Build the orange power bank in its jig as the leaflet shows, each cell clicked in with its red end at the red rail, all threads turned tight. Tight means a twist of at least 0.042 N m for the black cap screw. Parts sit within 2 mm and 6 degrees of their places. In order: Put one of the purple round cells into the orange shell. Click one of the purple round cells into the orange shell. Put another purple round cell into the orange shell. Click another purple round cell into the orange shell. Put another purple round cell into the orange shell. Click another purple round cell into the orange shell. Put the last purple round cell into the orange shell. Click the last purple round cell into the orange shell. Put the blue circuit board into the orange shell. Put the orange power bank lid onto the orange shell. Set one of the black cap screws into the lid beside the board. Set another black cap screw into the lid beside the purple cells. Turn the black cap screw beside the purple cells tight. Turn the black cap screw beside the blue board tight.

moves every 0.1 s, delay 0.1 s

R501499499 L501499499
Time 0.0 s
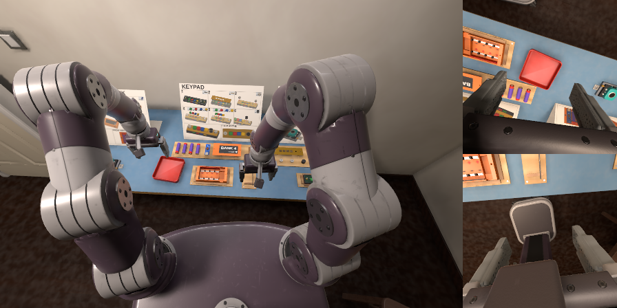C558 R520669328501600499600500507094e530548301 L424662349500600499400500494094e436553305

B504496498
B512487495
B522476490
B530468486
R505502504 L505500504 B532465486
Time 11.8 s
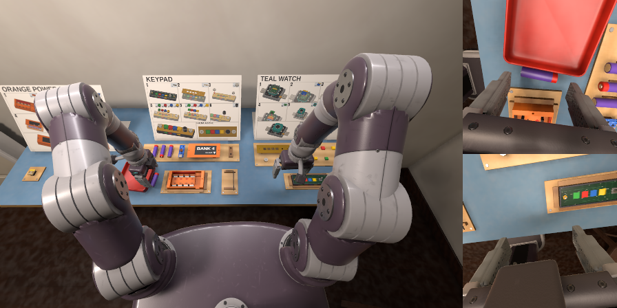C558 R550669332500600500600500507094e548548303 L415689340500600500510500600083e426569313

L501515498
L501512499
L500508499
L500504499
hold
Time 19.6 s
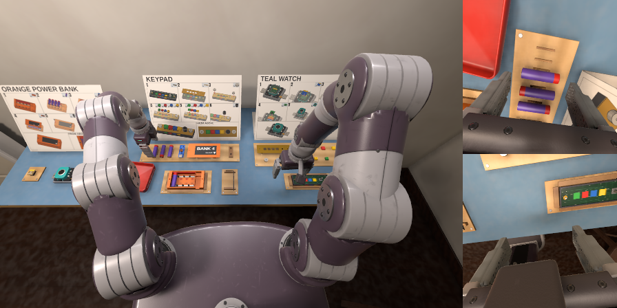C558 R550669332500600500600500507094e548548302 L408689375501600499500501600082e426587325

hold
L500507500
L500514500
L500514500500499501500
L501511499
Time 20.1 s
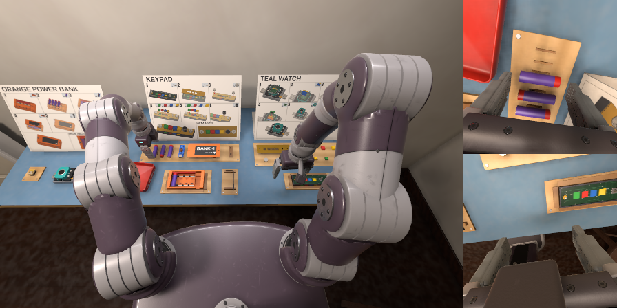C558 R550669332500600500600500507094e548548302 L408692376500600500500500600082e425589326

L501507498
L501503499
hold
L500500499
L500499499500500500478
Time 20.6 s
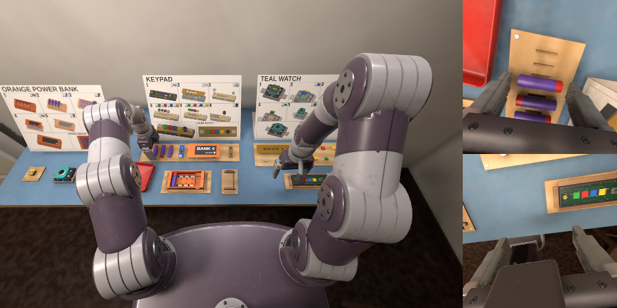C558 R550669332500600500600500507094e548548302 L409695376500600500499500600082e425592327

hold
hold
hold
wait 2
L503488496
L508477491
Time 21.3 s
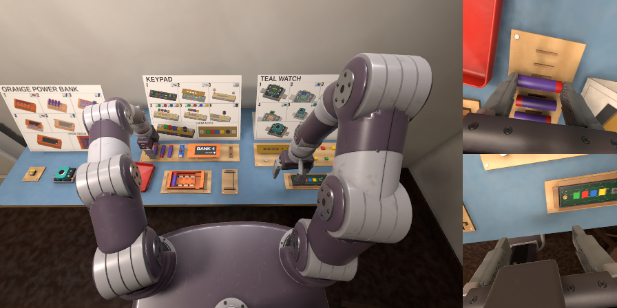C558 R550669332500600500600500507094e548548302 L409695375500600499499501600065e425592327

L518473480
L527475470
L533482464
L536488461
L536494461
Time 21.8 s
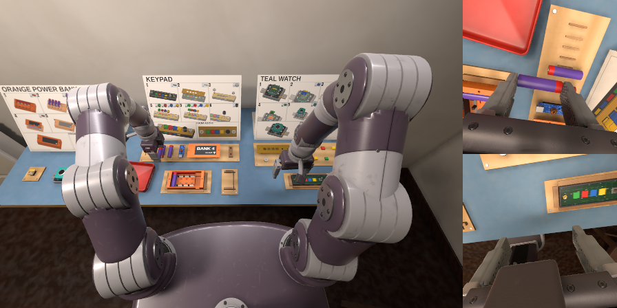C558 R550669332500600500600500507094e548548303 L421684362499600501499499600065e432574320

L535498461499500499500
L535502460
L534505462
L528508470
L519509479
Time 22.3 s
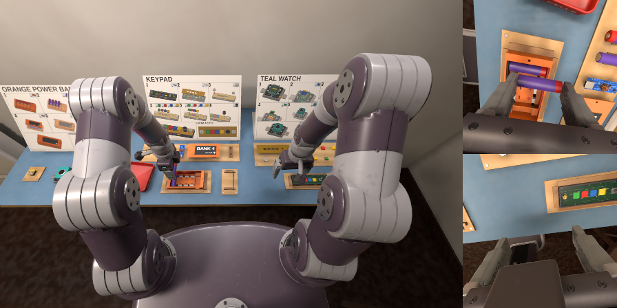C558 R550669332500600500600500507094e547548303 L440685343499600500499500600065e442565313

L509506489
hold
hold
L500499499
L500500499
L500505499
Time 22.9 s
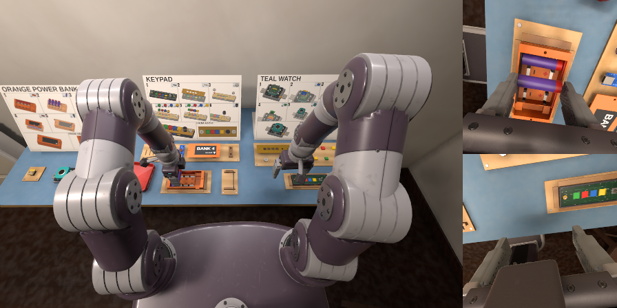C558 R550669332500600500600500507094e548548303 L443687339500600500499500600065e445565313

L500509499
L501510500
L501508500
L500505499
L500503499
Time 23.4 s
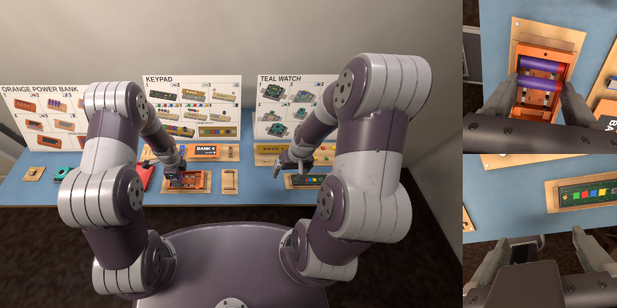C558 R550669332500600500600500507094e548548303 L444691339500600500499500600065e445569315

hold
hold
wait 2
L499499499
hold
hold
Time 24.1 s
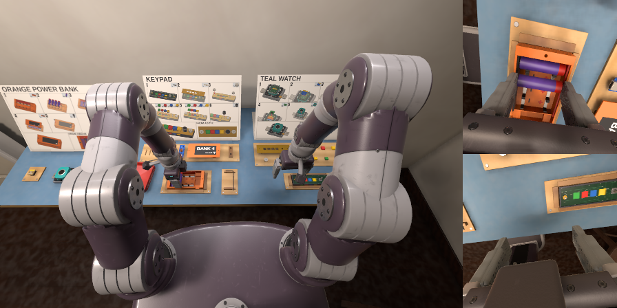C558 R550669332500600500600500507094e547548303 L443692339500600500499500600065e445570316

hold
L500500499500500500510
L500500499500500500507
hold
hold
L499497499
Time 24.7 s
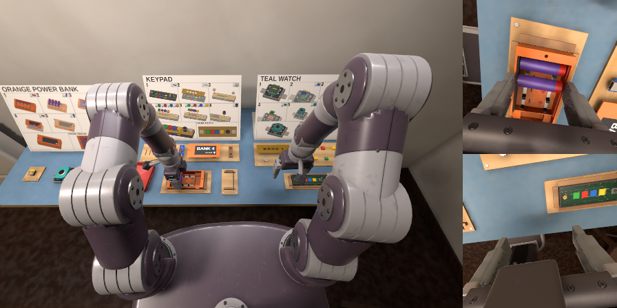C558 R550669332500600500600500507094e547548303 L443693339500600500499500600072e445570316

L499494498
L499493498
L500494499
L500496499
hold
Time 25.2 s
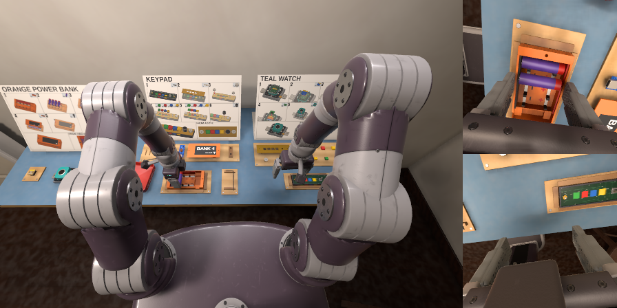C558 R550669332500600500600500507094e548548303 L443690339500600500499500600072e445568315

hold
L500499500500500500469
hold
hold
hold
L500500499
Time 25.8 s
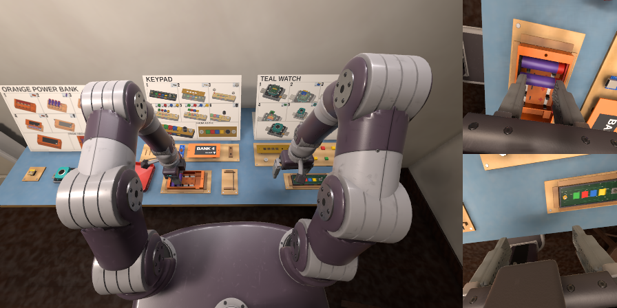C558 R550669332500600500600500507094e547548303 L443690339500600500499500600041e445568315

L500503499
L500506499
L500506499
L500506499
L500506499
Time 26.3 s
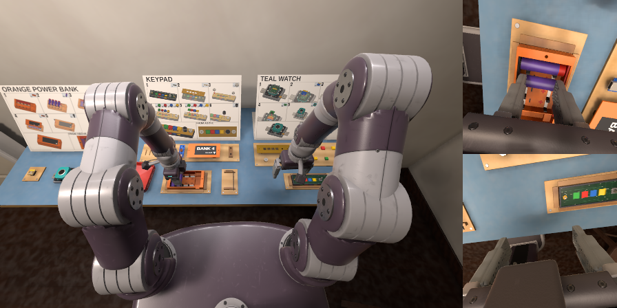C558 R550669332500600500600500507094e547548303 L443692339500600500499500600041e445569316

L500506499
hold
hold
L498493502
L494483507
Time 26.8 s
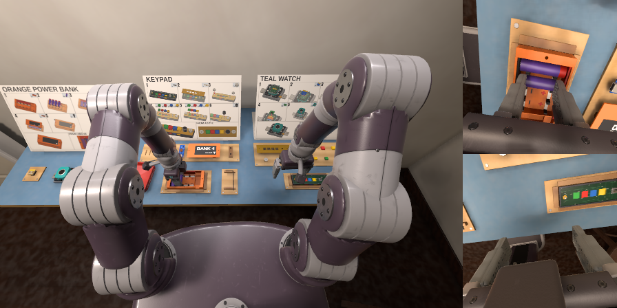C558 R550669332500600500600500507094e547548303 L443693339500600499499501600041e445571317

L486478518
L480479529501500500540
L476485535500500500540
L474491537500500500524
L473496538
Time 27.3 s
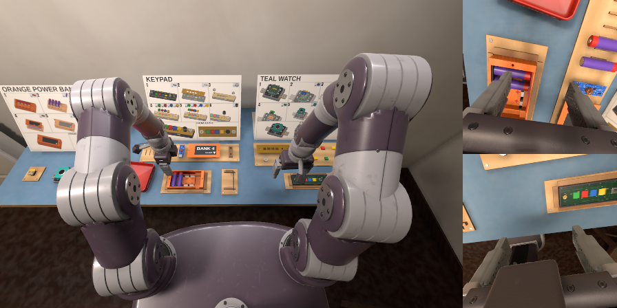C558 R550669332500600500600500507094e548548303 L433684353500600500499500600082e440567316

L473499538
L474504537
L475508535
L481511527
L488513516
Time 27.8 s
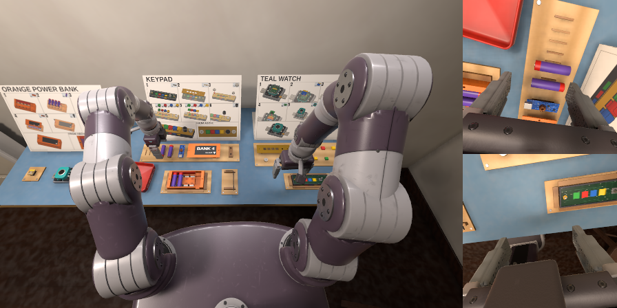C558 R550669332500600500600500507094e548548302 L419685373501600499499501600082e432579324

L495508507
hold
L501500499
hold
L501501500
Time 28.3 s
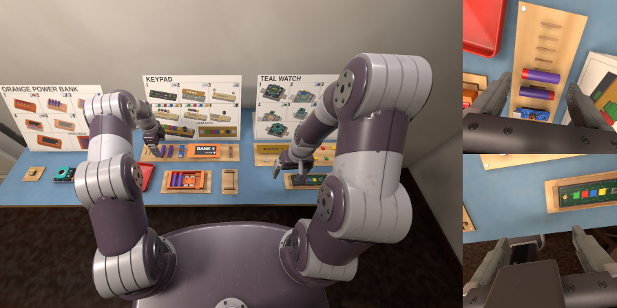C558 R550669332500600500600500507094e548548302 L417688376500600500499500600082e430585326

L501507500
L500513499
L500513499
L500510499
L501507499
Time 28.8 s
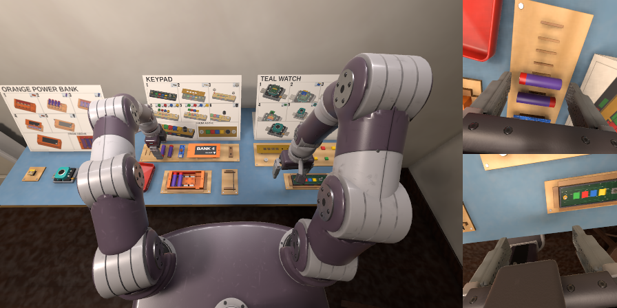C558 R550669332500600500600500507094e548548302 L417694376500600500499500600082e430588327

L500504499
hold
hold
L501499499500500500478
hold
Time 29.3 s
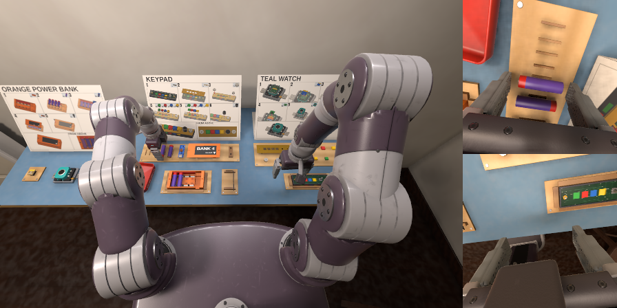C558 R550669332500600500600500507094e548548302 L417696376500600500499500600082e430590328

L500499500
hold
L500499499
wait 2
L501493498
L503486496500498500500
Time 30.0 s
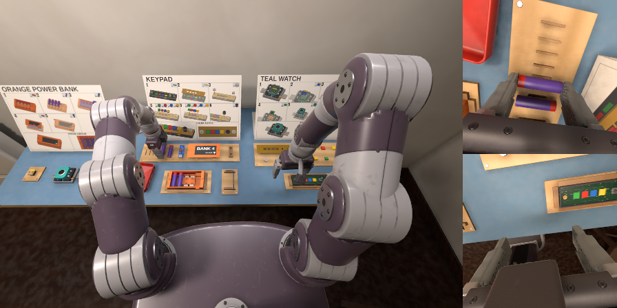C558 R550669332500600500600500507094e548548302 L417696376500600500499500600065e430590328

L507481492500486500500
L510479487500471500500
L514481483500460500500
L516486481500453499500
L517490479499451499500
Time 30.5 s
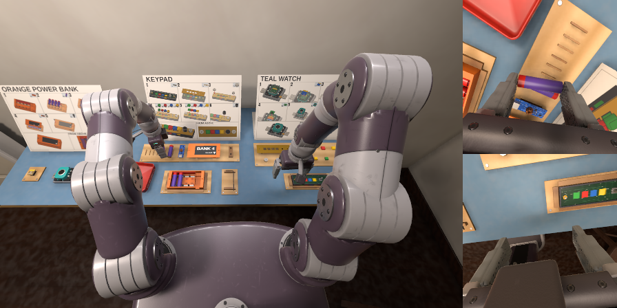C558 R550669332500600500600500507094e548548302 L422687371499600501461499592065e433580324

L518492478499451499500
L518494478499450499500
L518495478500450499500
L519497477500450499500
L519498477499450499500
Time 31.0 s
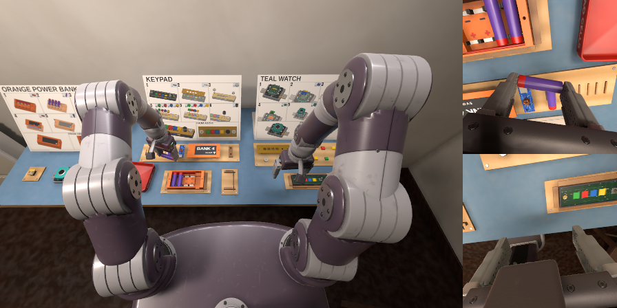C558 R550669332500600500600500507094e548548302 L431683360499600501403499523065e439571318

L518498478499450499500
L518500478500451499500
L518501477500451499500
L518502477500450499500
L518504478500450499500
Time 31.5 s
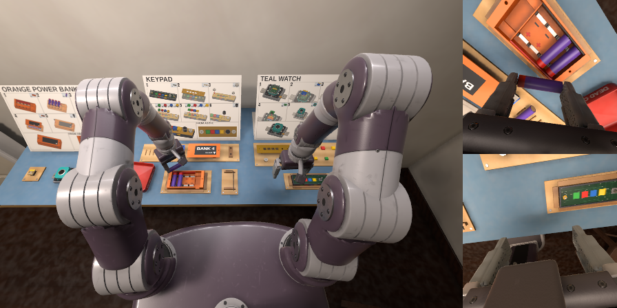C558 R550669332500600500600500507094e548548303 L441683348500600500424500435065e444566314

L517505480500452499500
L513507484500459499500
L508507489500468499500
L504504494500482500500
L501500498500494500500
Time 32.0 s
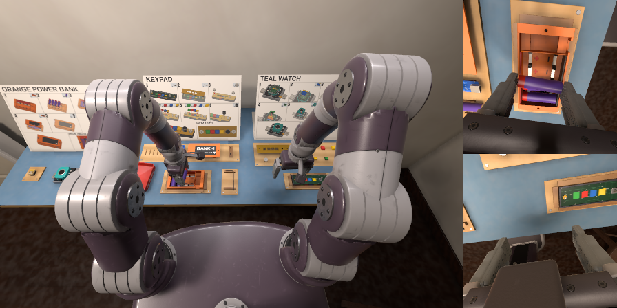C558 R550669332500600500600500507094e547548303 L449687339500600500496500400065e449566313

L500499499
hold
L500500499
L499504500
L499508500
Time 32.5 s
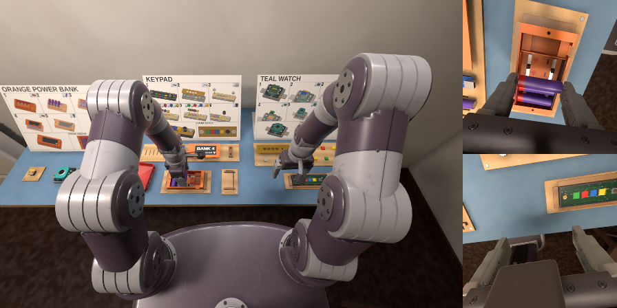C558 R550669332500600500600500507094e547548303 L449687339500600500501500400065e450566313

L499509500
L500508500
L500505499
L500503499
hold
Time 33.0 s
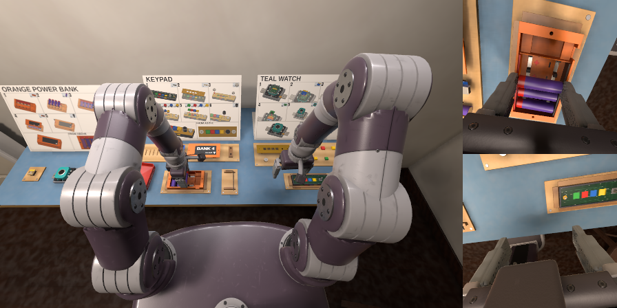C558 R550669332500600500600500507094e547548303 L449692339500600500501500400065e449569315

hold
hold
L500499499500500500510
L500499499500500500507
hold
hold
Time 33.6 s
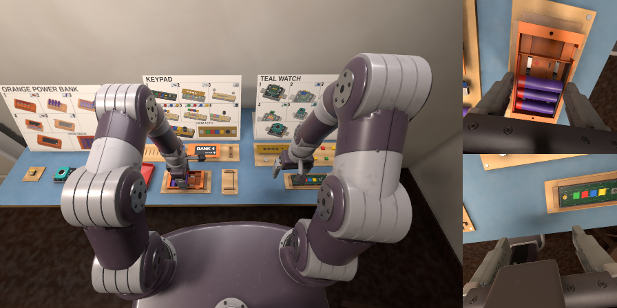C558 R550669332500600500600500507094e547548303 L449692339500600500501500400072e449570316

L500498499
L500494499
L500493499
L500494499
hold
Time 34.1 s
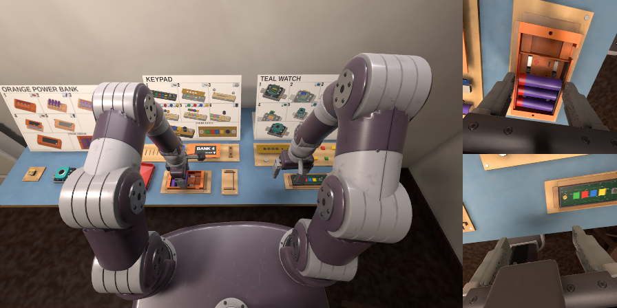C558 R550669332500600500600500507094e547548303 L449690339500600500501500400072e449568315

hold
L500499500500500500469
hold
L500499499
hold
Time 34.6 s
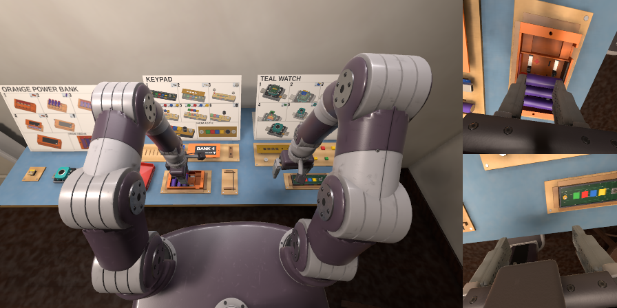C558 R550669332500600500600500507094e547548303 L449690339500600500501500400041e449568314

hold
L500503499
L500506499
L500506499
L500505499
L499506499
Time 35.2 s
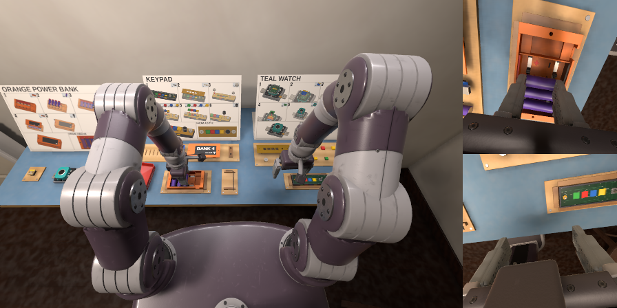C558 R550669332500600500600500507094e547548303 L449692339500600500501500400041e449569315

L499506499
L500504499
L500503499
hold
hold
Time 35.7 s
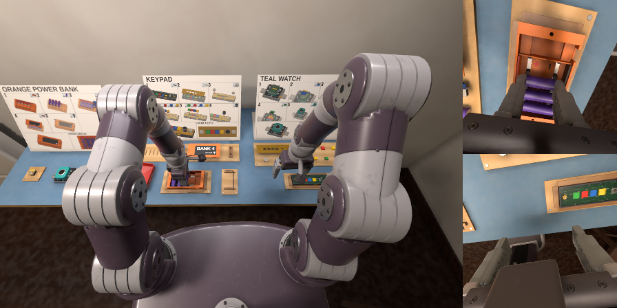C558 R550669332500600500600500507094e547548303 L449693339500600500501500400041e449571316

L498493502
L494484507
L488478518
L482479528500500500540
L478484534500500500540
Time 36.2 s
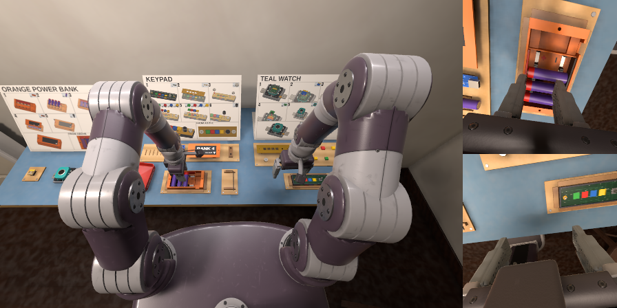C558 R550669332500600500600500507094e547548303 L447688343500600500501500400041e448567314

L477491537500500500534
L477496538
L476500538
L476504537
L478508535
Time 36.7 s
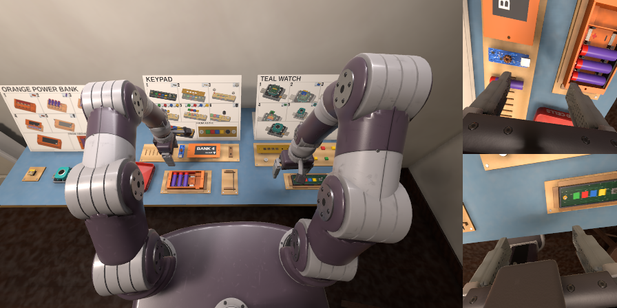C558 R550669332500600500600500507094e548548302 L434683363501600499501499400082e440572320

L483512526
L490513516
L496508507
L499502501
hold
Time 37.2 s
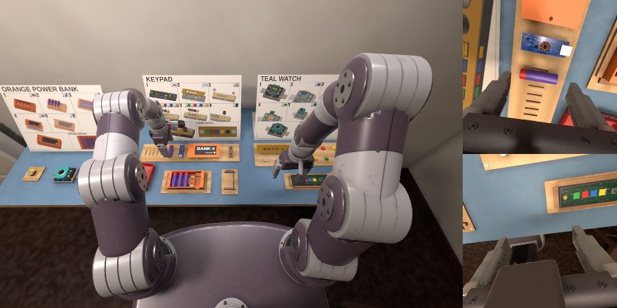C558 R550669332500600500600500507094e548548302 L426689376500600499501499400082e436584326

hold
L500507500
L500514500
L500514500
L500510500
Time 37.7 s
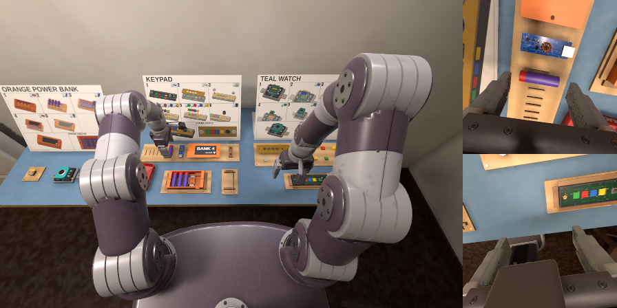C558 R550669332500600500600500507094e548548302 L426692376500600500501500400082e436586327

L500507499
L500504499
hold
hold
L500499499500501500478
